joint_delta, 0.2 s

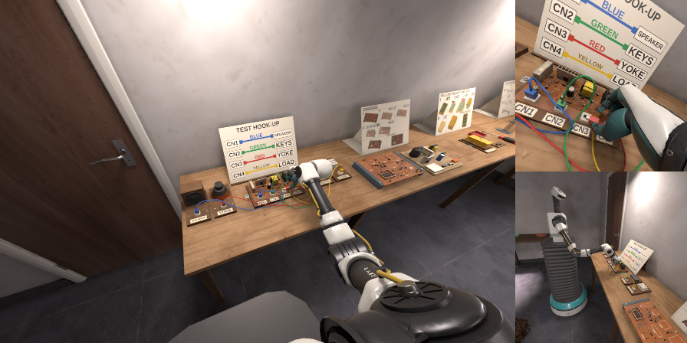R joints 23 26 83 33 -66 5, 565 -377 72, 4 19 -98, 99 -10 3, 12, tips 15 28 125, 15 66 125, 7 43 74, -10 40 66, -21 39 60. Torso joints 387. Base. Head -20 42. Camera 79 -33 694, 69 -25 -68, -34 -94 0

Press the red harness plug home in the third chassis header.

R502497494493503500501t500500500i500500500m500500500r500500499l500500500
